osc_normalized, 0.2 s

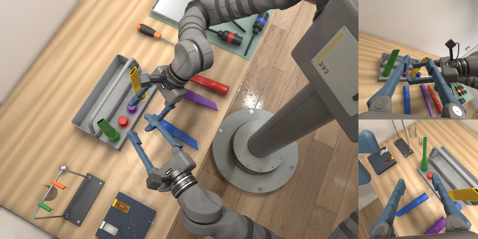R 572 -191 995, 65 5 -76, 12 -99 4, 75. L 592 -123 1094, 15 -97 -19, -90 -21 38, 46. Camera 600 83 1775, -14 -26 -96, -89 45 1

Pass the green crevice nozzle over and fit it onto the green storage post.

done
